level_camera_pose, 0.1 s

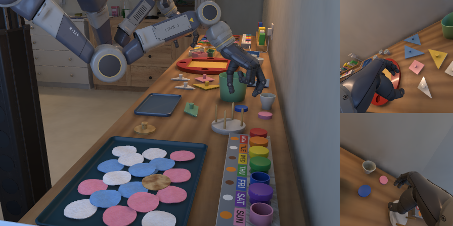R 211 294 983, -1 100 0, 94 1 -34, 51, tips 15 13 124, 24 80 126, 6 80 125, -10 40 66, -22 39 59. L 61 242 1480, 0 100 0, -99 0 -13, 49, tips 15 -15 124, 24 -79 125, 6 -79 125, -10 -40 66, -21 -39 60. Base. Camera 384, 0 35 94, 100 1 0
R553573496499600500594501466051t500500500i500500500m500500500r500500500l500500500 L515560620500600500401500487049t500500500i500500500m500500500r500500500l500500500 B500500500

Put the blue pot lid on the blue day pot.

R555577508500600500593500463051l501499500 Lr500500499l499500499
